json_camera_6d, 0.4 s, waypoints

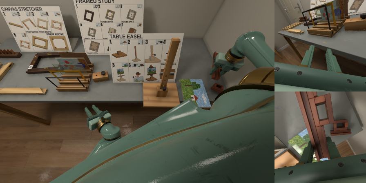R 449 -103 620, 1 45 89, 93 33 -18, 33. L -259 95 599, -70 -51 50, 68 -23 70, 31. Base. Head -30 60. Camera 1418, 0 -50 -87
{"right": {"position": [0.449, -0.103, 0.620], "rotation": [0.378, -0.827, 0.416, 0.926, 0.332, -0.181], "gripper": 0.033}, "left": {"position": [-0.259, 0.095, 0.599], "rotation": [0.240, -0.826, -0.509, 0.676, -0.234, 0.698], "gripper": 0.031}, "base": [0.000, 0.000, 0.000], "head": [-0.524, 1.048]}

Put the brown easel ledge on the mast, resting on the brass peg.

{"right": {"position": [0.448, -0.103, 0.620], "rotation": [0.386, -0.827, 0.408, 0.922, 0.335, -0.194], "gripper": 0.023}, "left": {"position": [-0.259, 0.095, 0.599], "rotation": [0.238, -0.820, -0.520, 0.673, -0.246, 0.697], "gripper": 0.031}, "base": [-0.010, 0.053, -0.104], "head": [-0.523, 1.048]}
